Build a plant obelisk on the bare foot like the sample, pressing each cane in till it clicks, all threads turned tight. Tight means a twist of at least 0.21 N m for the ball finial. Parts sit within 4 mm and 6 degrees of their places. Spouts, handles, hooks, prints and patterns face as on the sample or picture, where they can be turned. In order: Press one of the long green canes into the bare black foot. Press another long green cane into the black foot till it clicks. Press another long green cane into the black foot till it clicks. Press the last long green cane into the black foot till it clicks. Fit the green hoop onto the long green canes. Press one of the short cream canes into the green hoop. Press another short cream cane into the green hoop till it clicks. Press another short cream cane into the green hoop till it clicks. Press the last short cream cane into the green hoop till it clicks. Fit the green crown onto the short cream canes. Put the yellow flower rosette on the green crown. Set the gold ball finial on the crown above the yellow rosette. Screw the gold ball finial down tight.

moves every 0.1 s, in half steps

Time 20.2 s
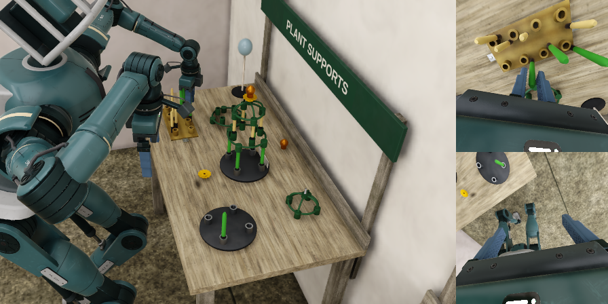C539 R466674458500600500497500400110e437634390 L479753636500600500529500596020e410668644

hold
L502498500500500500480
hold
L500500498
hold
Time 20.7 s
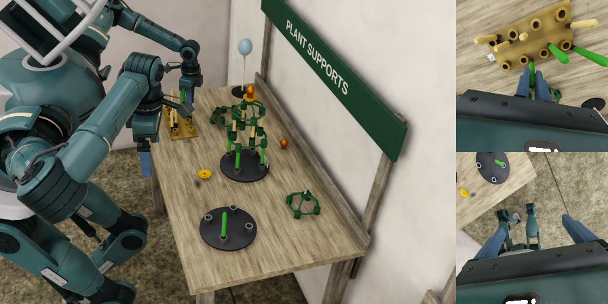C539 R466674458500600500497500400110e437634390 L479753636500600500529500596011e410668644

hold
hold
L502468499
L505436489
L514416466
L521416441
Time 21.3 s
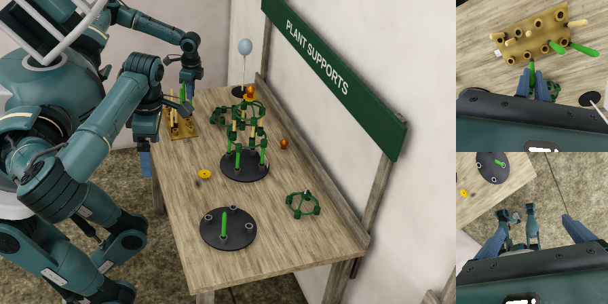C539 R466674458500600500497500400110e437634390 L480743633500600500529500596011e408668644

L530426421
L535442408500500500500
L537456400
L538464396
L540470395
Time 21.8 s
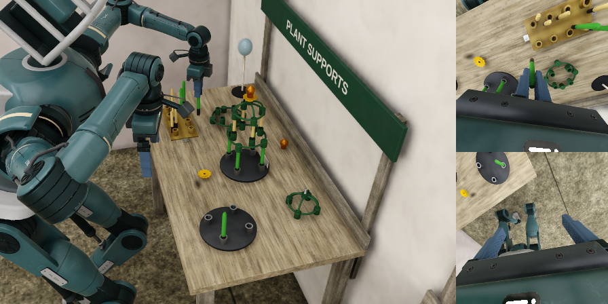C539 R466674458500600500497500400110e437634390 L488728609500600500529500596011e421667643

Re500500500 L541476393500500500500e588486476
L539482392
L539484392
L539488392
L541490391
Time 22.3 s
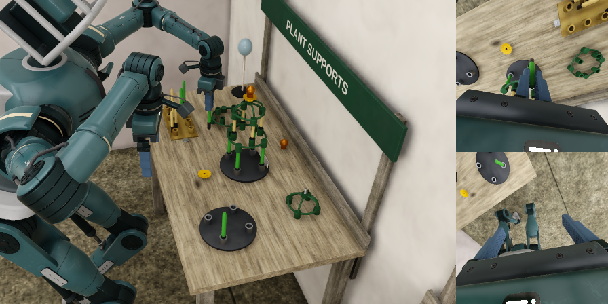C539 R466674458500600500497500400110e437634390 L498723581500600500529500596011e445664634

L541492393e590486438
L541494391
L541496393
L539500390
L539502390
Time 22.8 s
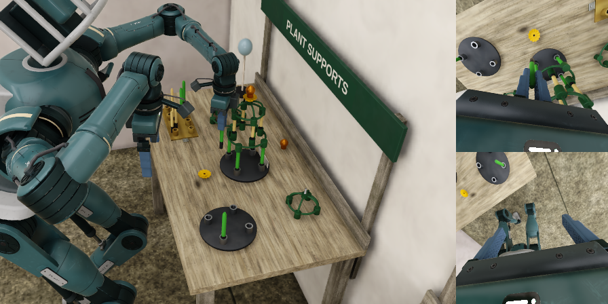C539 R466674458500600500497500400110e437634390 L508722552499600500529500596011e467662615

L541504391
L541508391e558500399
L539512392
L539516392500500498500
L541522393
